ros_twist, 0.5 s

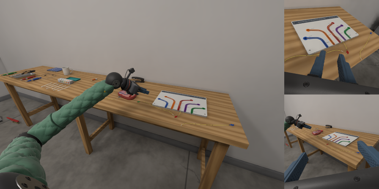R 548 -270 270, 58 81 -7, 81 -57 13, 110. L 723 399 178, 75 -47 -47, -53 -85 0, 28. Camera 134 50 500, 75 48 -45, 54 -84 0

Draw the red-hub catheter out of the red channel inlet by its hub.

right_twist: {linear: {x: 0.000, y: -0.001, z: 0.000}, angular: {x: 0.00, y: 0.00, z: 0.00}}
right_gripper: {position: 0.110}
left_twist: {linear: {x: 0.075, y: -0.188, z: -0.114}, angular: {x: 0.20, y: 0.40, z: 0.22}}
left_gripper: {position: 0.028}
